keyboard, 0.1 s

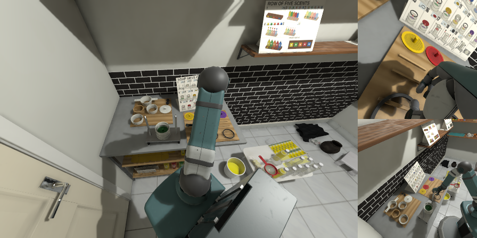R 142 770 551, -3 99 -13, 23 14 96, 7, tips 17 31 107, 18 63 108, 6 44 74. Base. Head -39 49. Camera 1598, 0 75 66, 100 0 0

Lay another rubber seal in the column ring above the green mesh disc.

> f6
